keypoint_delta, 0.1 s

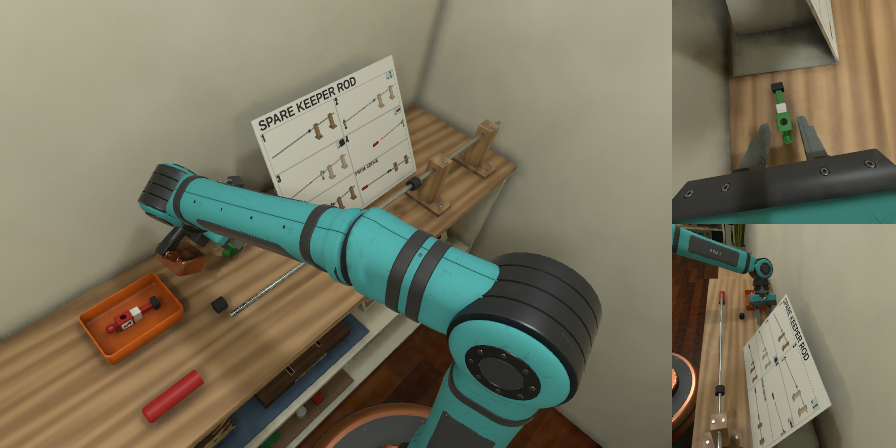R -144 743 606, 29 88 37, 79 0 -61, 38. Base. Camera 799, 7 75 66, 100 -10 0

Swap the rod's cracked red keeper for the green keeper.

R501507501 B500500500
